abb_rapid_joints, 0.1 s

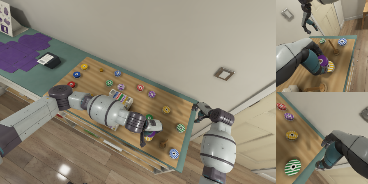R joints 67 49 -32 70 67 -66 -16, 851 -504 122, 0 0 -100, 95 32 0, 73, tips 22 11 154, 30 104 154, 5 105 155. L joints 84 11 -79 106 41 -77 48, 581 -263 139, 0 0 -100, -73 68 0, 52, tips 22 -23 153, 30 -94 154, 5 -96 155. Torso joints 509. Base. Camera 280 -222 944, 55 16 -82, 42 -90 10
T_ROB_R: MoveAbsJ [67.3,49.2,-32.0,70.2,66.7,-66.0,-15.7], vmax, fine, tool0;
T_ROB_R: g_MoveTo 73.1;
T_ROB_R: Set_thumb [21.7,11.0,153.6];
T_ROB_R: Set_index [30.0,104.4,154.5];
T_ROB_R: Set_middle [5.2,104.7,154.7];
T_ROB_L: MoveAbsJ [84.5,10.7,-78.5,106.3,41.2,-77.2,48.0], vmax, fine, tool0;
T_ROB_L: g_MoveTo 51.5;
T_ROB_L: Set_thumb [22.2,-23.1,153.4];
T_ROB_L: Set_index [29.6,-94.3,154.5];
T_ROB_L: Set_middle [5.4,-95.7,154.6];
Set_torso [509.4];
Set_base [0.0,0.0,0.0];

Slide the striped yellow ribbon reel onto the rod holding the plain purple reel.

T_ROB_R: g_MoveTo 73.5;
T_ROB_R: Set_thumb [21.8,10.8,153.6];
T_ROB_R: Set_index [30.0,104.6,154.5];
T_ROB_R: Set_middle [5.3,104.9,154.7];
T_ROB_L: MoveAbsJ [81.7,11.2,-81.1,104.8,37.7,-73.7,48.1], vmax, fine, tool0;
T_ROB_L: g_MoveTo 36.4;
T_ROB_L: Set_thumb [22.2,-34.1,151.4];
T_ROB_L: Set_index [29.5,-87.3,153.5];
T_ROB_L: Set_middle [5.6,-92.8,154.2];
